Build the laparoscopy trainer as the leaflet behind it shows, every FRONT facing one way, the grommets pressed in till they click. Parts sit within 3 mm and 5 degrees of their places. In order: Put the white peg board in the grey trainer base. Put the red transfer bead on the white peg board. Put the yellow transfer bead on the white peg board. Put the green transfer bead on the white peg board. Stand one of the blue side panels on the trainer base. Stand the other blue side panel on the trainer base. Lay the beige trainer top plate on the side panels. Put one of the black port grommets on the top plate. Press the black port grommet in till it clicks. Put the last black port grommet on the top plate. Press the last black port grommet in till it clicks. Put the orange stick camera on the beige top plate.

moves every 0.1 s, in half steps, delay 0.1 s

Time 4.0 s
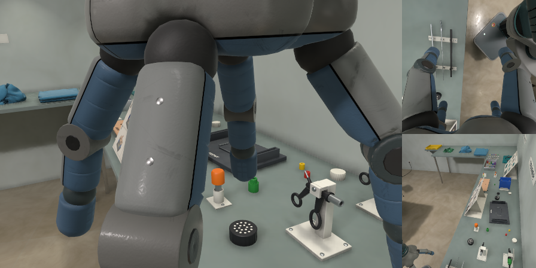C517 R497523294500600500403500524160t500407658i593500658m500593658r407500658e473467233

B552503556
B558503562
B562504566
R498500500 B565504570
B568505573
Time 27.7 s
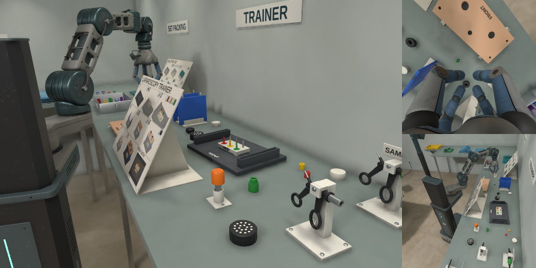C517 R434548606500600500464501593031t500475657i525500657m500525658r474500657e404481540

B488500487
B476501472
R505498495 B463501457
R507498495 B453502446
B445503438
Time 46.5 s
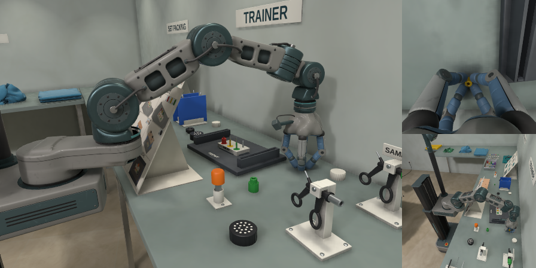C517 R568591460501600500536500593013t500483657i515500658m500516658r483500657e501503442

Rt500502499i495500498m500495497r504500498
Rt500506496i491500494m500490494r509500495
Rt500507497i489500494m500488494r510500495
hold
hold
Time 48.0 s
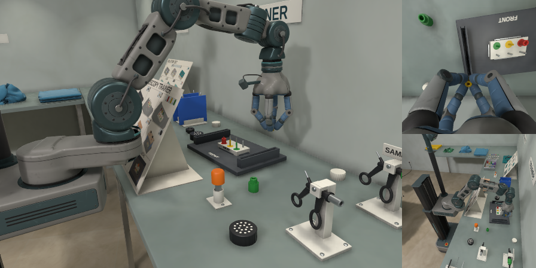C517 R542563477501600500534500594011t500484657i514500657m500514657r484500657e479479445

R389482570499486502500
R396482567501486503500
R418486553501488503500
R441490538499492502500
R470496521499496502500
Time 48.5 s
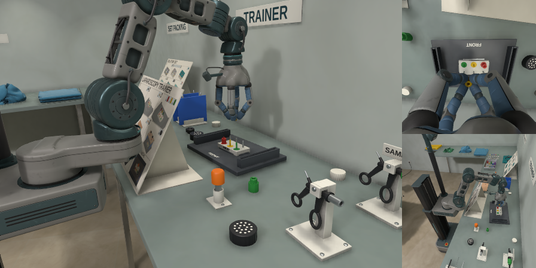C517 R519559492501600500524500597011t500484657i514500657m500514657r484500657e465472448

R489498508
hold
hold
R500500500
R500514500
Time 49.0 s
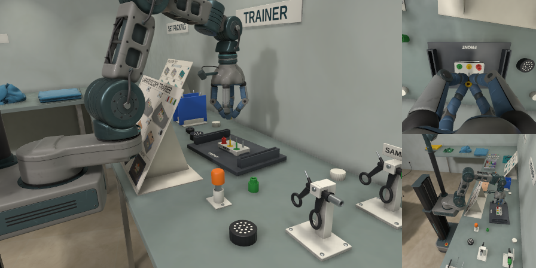C517 R517559493500600500524500597011t500484657i514500657m500514657r484500657e464472449

R500536500503500499500
R500556500
R500562500
R501558503502500501500
R501546503
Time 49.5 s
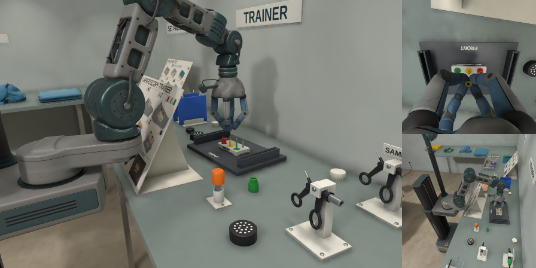C517 R517571493500600501524499597011t500484657i514500657m500514657r484500657e468474451

R500530500
hold
hold
R500500500
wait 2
R501504498500502500500
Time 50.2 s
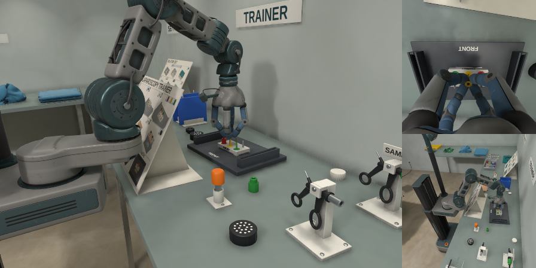C517 R517575493500600501524499597011t500484657i514500657m500514657r484500657e469475452

R501508498
R501510498
R500510500
R500510500
R500510500
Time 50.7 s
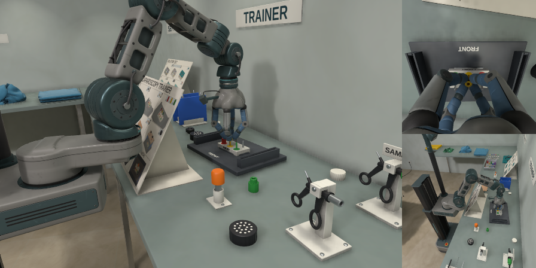C517 R517578493500600501525499597011t500484657i514500657m500514657r484500657e470476452

R500510500
R500510500
R500510500
R500510500
R500510500
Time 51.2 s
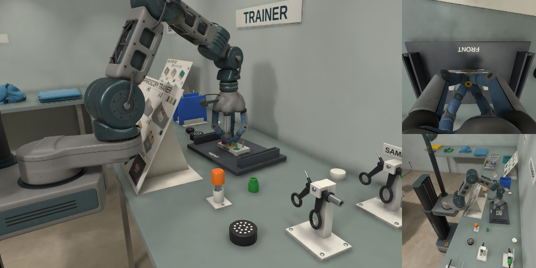C517 R517580493500600501525499597011t500484657i514500657m500514657r484500657e471477453

R500510500
R500510500
R500508500
R500506500
hold
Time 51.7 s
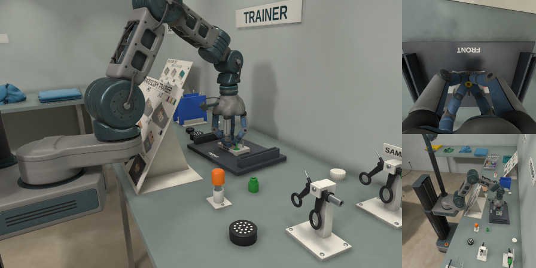C517 R517583493500600501525499597010t500484657i514500657m500514657r484500657e472477454

R500500500
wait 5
Ri490499495r508499496
Rt500502499i495500498m500495498r504500498
Rt500499500i501500500m500501500r499500500
Rt500498500i503500500m500503500r498500500
Rt500496500i504500500m500504500r496500500
Rt500497500
Ri504500500m500504500r498500500
hold
hold
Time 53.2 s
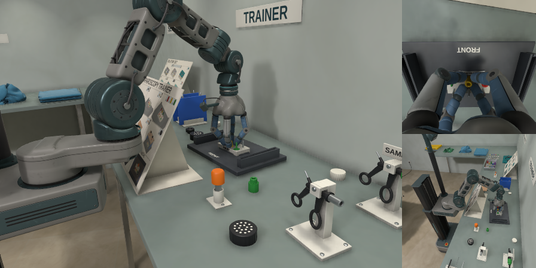C517 R517583493500600501525499597021t500480657i520500657m500520658r480500657e472477454

Rt500499501r499500501
Ri501500500
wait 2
R499472502
R495446506500502500500t500496500i504500500m500505500r496500500
R473432536500512500500
R448434568500524500500i504500500m500504500
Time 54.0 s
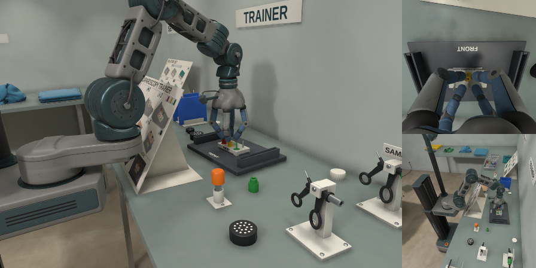C517 R516574496500600502528498596029t500476658i523500657m500524658r476500658e468475453

R435438591497530501500
R431444595497532501500
R432450598497530501500
R431454600500526500500
R433466605500512500500
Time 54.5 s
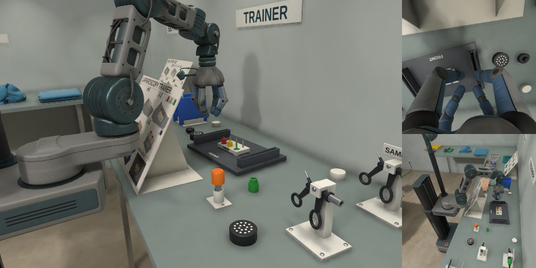C517 R498559521501600500552500585031t500475658i526500657m500525658r475500658e457473465

R436480611500498500500
R439492615502486501500
R441498616503480499500
R441500614503478499500
R439502615503478499500
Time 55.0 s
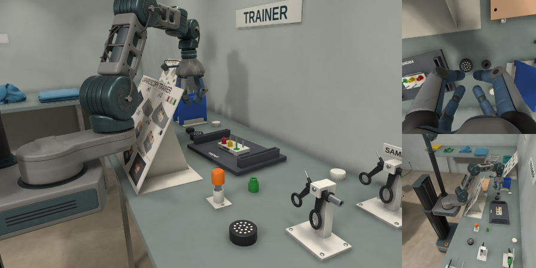C517 R483556550501600501543499590031t500475658i526500657m500525658r475500658e452480485

R430502610504478497500
R422500604504478497500
R415498599504480497500
R415500592506480496500
R428500574513484495500
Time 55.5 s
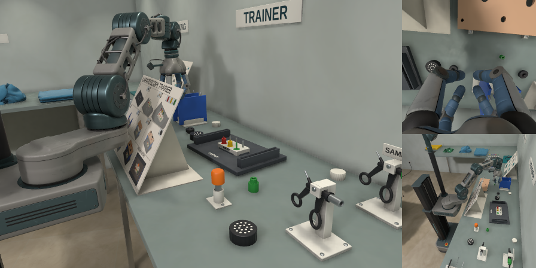C517 R463557577502600503525496597031t500475658i526500657m500526658r475500658e441492506

R444500555521488495500
R456498543527490495500
R454502544524490496500
R444516555513488495500
R440534562502488496500
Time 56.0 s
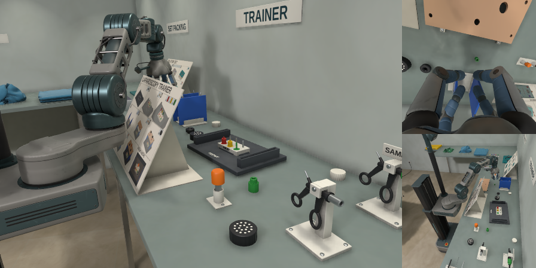C517 R449558591506598520514479597031t500475658i526500657m500526658r475500658e434491507

R458550544497492496500
R485552517495496497500
R503532499496500498500
hold
hold
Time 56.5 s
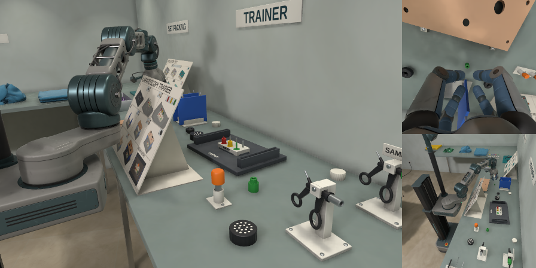C517 R444567597507598517510482598031t500475658i526500657m500526658r475500658e430499515

hold
hold
hold
R503524504496500500500
R505552509490500502500
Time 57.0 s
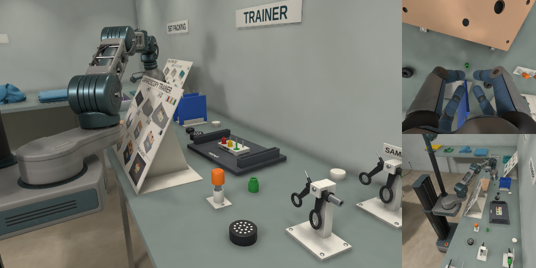C517 R444567597507598517510482598031t500475658i526500657m500526658r475500658e429498515

R507574512486500502500
R507578512486500502500
R504570506
R501558503
R503542499500500500500
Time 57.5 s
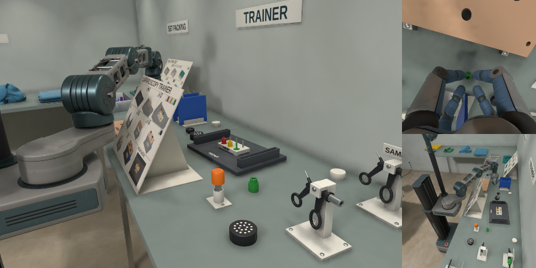C517 R445587599505600507510492599031t500475658i526500657m500526658r475500658e428515524

R503532499
R499518502
hold
hold
Rt500505500i495500500m500495500r506500500
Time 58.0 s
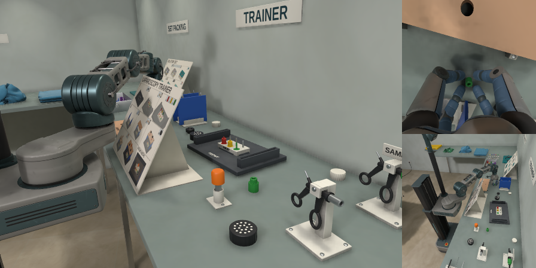C517 R445591599505600507510492599031t500475658i526500657m500526658r475500658e429517524

hold
Rt500506500m500495500r506500500
Rt500506500i495500500m500495500r506500500
Rt500506500i495500500m500495500r506500500
Rt500506500i495500500m500495500r506500500
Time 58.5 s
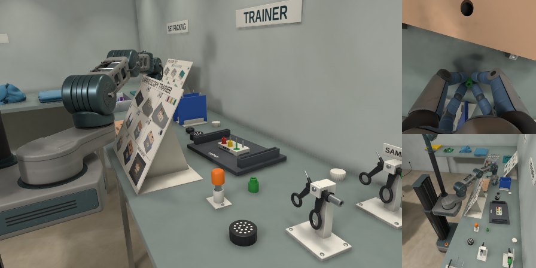C517 R445591599505600507510492599015t500484658i519500657m500518658r483500658e429517524

Rt500506500i495500500m500495500r506500500
Rt500500499i498500500m500499499r501500499
Rt500504498i495500498m500494497r506500497
Rt500507496i491500495m500489494r511500494
Rt500508496i489500494m500488494r512500494
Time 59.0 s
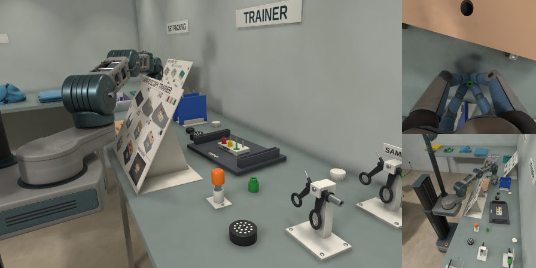C517 R445591599505600507510492599011t500486658i516500658m500517658r485500658e429517524

Rr512500494
hold
Rt500506497i492500496m500490496r510500495
Rt500505498i494500497m500492497r508500496
hold
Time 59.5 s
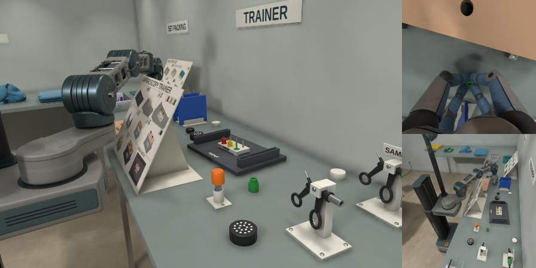C517 R445591599505600507510492599011t500487658i516500657m500517658r486500658e429517524

Rm500492496
R500496500
R500474500
R500444500500498500500
R501410498507490499500
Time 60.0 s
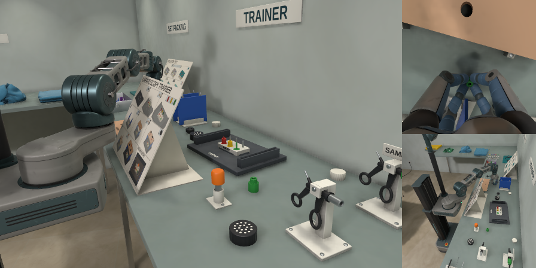C517 R445585599505600507510492599011t500486658i516500657m500517658r486500658e428516524

R502390496515484496500
R511378487520480496500t500506497i492500496m500491496e524406443
R520384478517482497500
R547420454504492500500r509500495
R574458432492502503500t500507496i491500495m500490495r510500494
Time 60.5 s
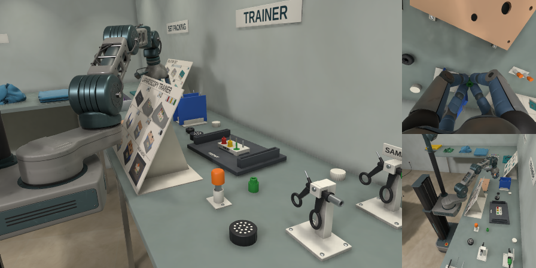C517 R448560597506598521496479598011t500486658i516500657m500517658r486500658e432498513

R590486417479510505500i490500495m500489494r511500494
R595496415471514508500
R594500415477516506500
R593502415487516505500m500489495
R593500410494514504500
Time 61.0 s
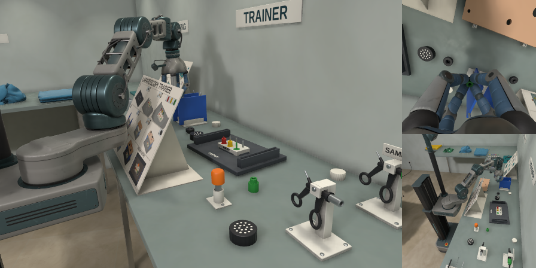C517 R471557575502600504507496600010t500487657i516500657m500516657r486500657e444493505

R592500409496514503500
R582500407497516501500
R575500399497516501500
R565498391497516501500
R559500386497516501500
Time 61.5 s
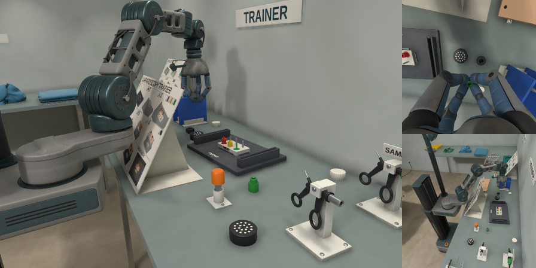C517 R494557547501600501522498598010t500487657i516500657m500516657r486500657e457482484

R554500386499516502500
R552498385499518502500
R552498385497518501500
R552500385498514499500
R554502386e516484423
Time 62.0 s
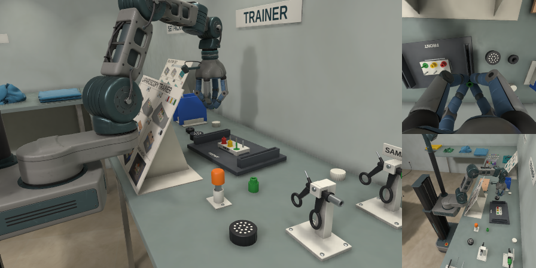C517 R507557517501600501536499593010t500487657i516500657m500516657r486500657e460474464

R555504384501502498500
R556506387504490496500
R553508397506480492500
R543508417506480492500
R532506440504486496500
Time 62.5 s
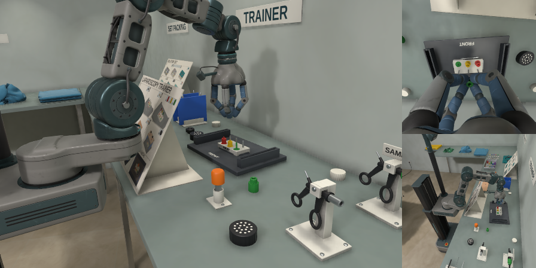C517 R519558492505600505528494596010t500487657i516500657m500516657r486500657e462471448

R515502470502492496500
R504500491
hold
hold
hold
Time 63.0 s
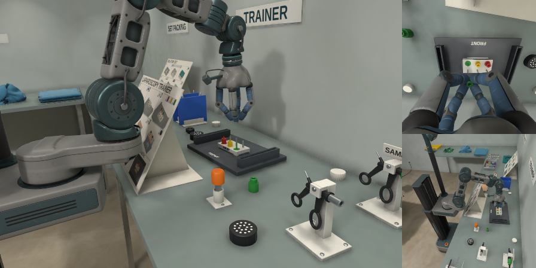C517 R522559486506600507523492597010t500487657i516500657m500516657r486500657e462470442

R499524497499502502500
R500550496
R500564496498502504500
R500562496
R499552497
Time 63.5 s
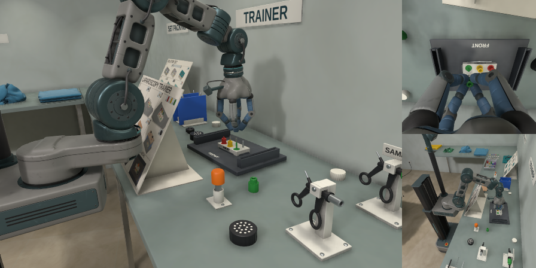C517 R522570485504600505524494597010t500487657i516500657m500516657r486500657e467472445

R501538498
R500522500
hold
hold
hold
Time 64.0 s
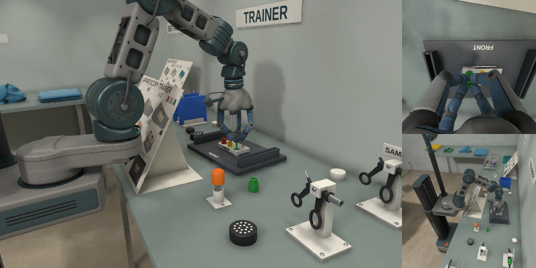C517 R522576485504600506524494597010t500487657i516500657m500516657r486500657e468473446

R500502500
R498506499500498500500
R498510499
R500510500
R500512500
R500512500
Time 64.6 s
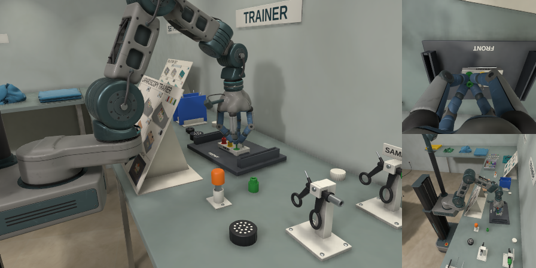C517 R522578485504600506524493597010t500487657i516500657m500516657r486500657e469474447

R500512500
R500510500
R500510500t500506497i489500494
R500512500
R500512500
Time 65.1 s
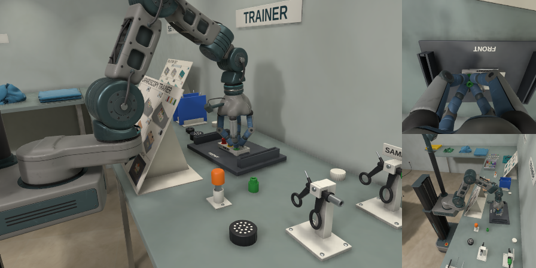C517 R522581485504600506524494597011t500487657i516500657m500516657r486500657e471475447

R500510500503500499500
R500508500t500504498i493500496m500492496r507500496
R499504497500500500500
Rr507500497
hold
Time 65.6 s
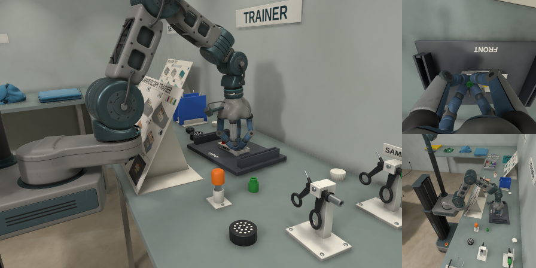C517 R522583485505600506523493597011t500486657i516500657m500516657r486500657e471475447

hold
Rt500502499i496500498m500496498r504500498
Rt500501500i501500500m500499500r500500499
Rt500498500i502500500m500502500r498500500
Rt500496500i504500500m500504500r496500500
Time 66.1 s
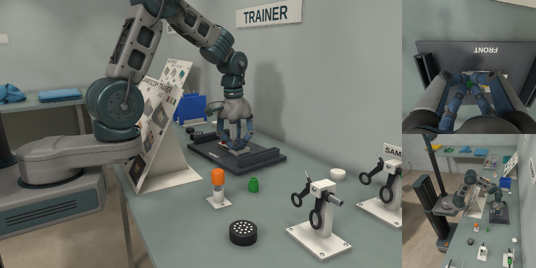C517 R522583485505600506523493597012t500486657i517500657m500517658r485500657e471475447

hold
Ri501500500
Rt500498500i498500500m500499500
Ri498500500m500499500
Rt500498501
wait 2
R500474500
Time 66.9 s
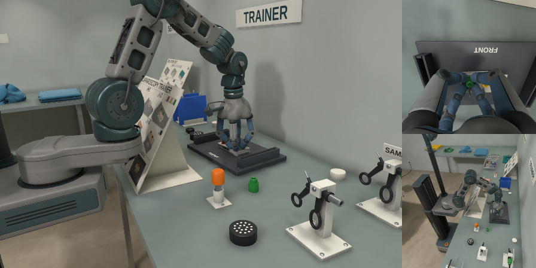C517 R522583485505600506523493597018t500482657i518500657m500520658r481500658e471475448

R500444500t500492500i505500500m500505500r494500500
R503408499500502500500t500492500i507500501m500507500r493500500
R505392494500506500500i507500501m500506500
R520402469501524503500
R536428442501544503500r498500500
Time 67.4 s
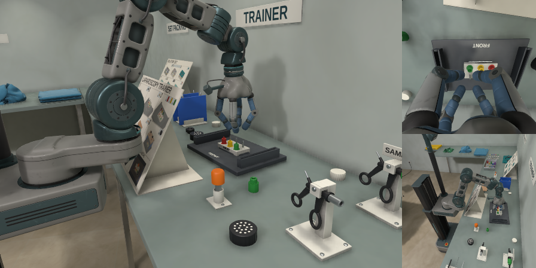C517 R524561482505600506530493595033t500474658i525500658m500526658r475500658e464471442

R548460421502558505500i501500500
R552480417502562505500
R553490415500564504500
R551492416500564504500
R549492415500564504500
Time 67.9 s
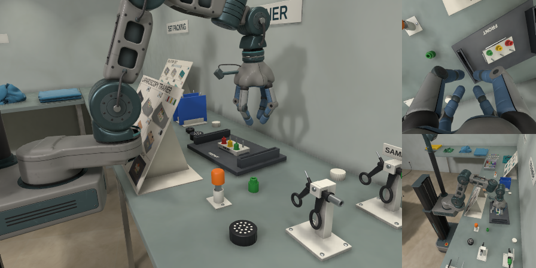C517 R536555461504600505576494565034t500473658i526500658m500526658r473500658e468471435

R550492413501564503500
R543492409501564503500
R536492404501564503500
R529492401501564503500
R527490400499564502500
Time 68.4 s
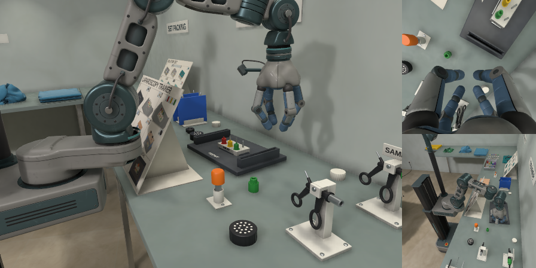C517 R546553437503600504599497513034t500473658i526500658m500526658r473500658e474473427

R525490399499562502500
R524492398501564503500
R523492395501564503500
R522492397498564504500
R516492396498564504500
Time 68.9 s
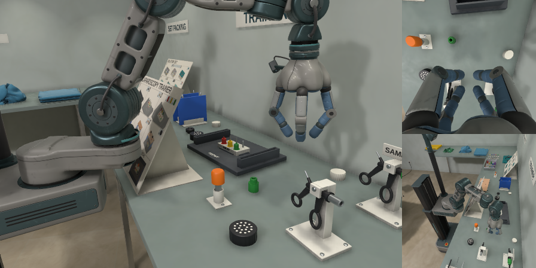C517 R552550410502600502590499456034t500473658i526500658m500526658r473500658e480477416

R508492394499564502500
R499492390500564500500
R494490390499564502500
R491492391499564502500
R491492391497562501500
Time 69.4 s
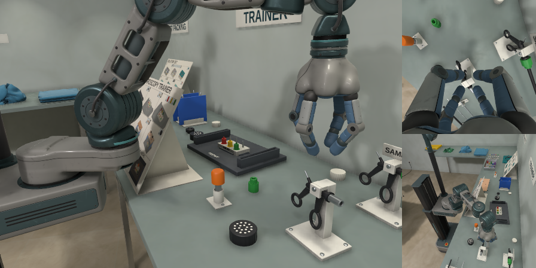C517 R552548385501600501556501417034t500473658i526500658m500526658r473500658e482480407

R491492391497562496500
R492490398496560494500
R494492417496548494500
R495496442497534496500
R496498471499518497500
